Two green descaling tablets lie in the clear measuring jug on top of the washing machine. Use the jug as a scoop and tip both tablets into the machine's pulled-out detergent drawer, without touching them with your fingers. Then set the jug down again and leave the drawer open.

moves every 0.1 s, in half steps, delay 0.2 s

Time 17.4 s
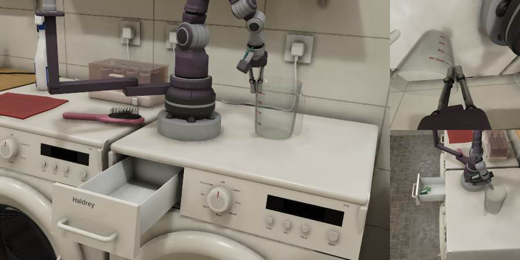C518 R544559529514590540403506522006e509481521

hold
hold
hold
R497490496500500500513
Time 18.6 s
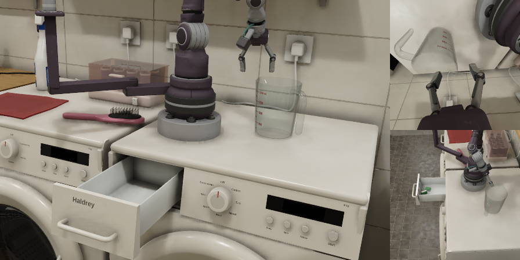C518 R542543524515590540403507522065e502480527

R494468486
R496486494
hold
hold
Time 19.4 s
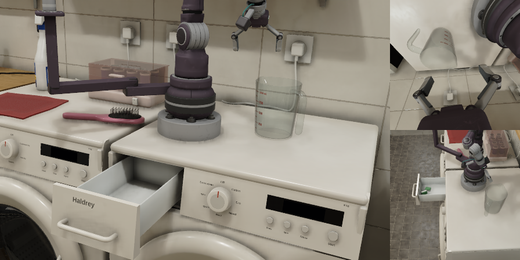C518 R541534521514591540403506522092e502480526

hold
hold
hold
hold
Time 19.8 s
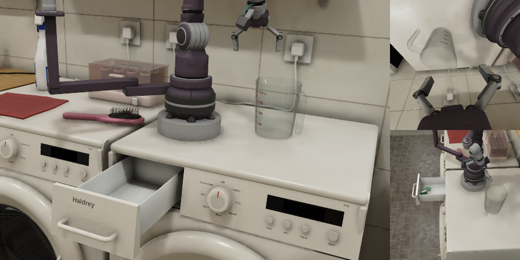C518 R541534521514591540403506522092e502480526

hold
hold
hold
hold
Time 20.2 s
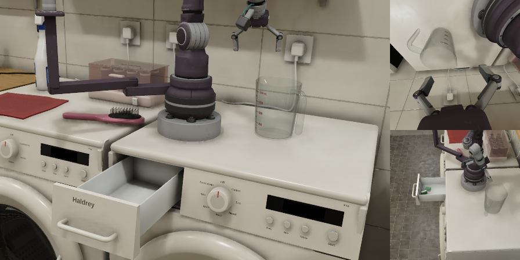C518 R541534521514591540403506522092e502480526

done
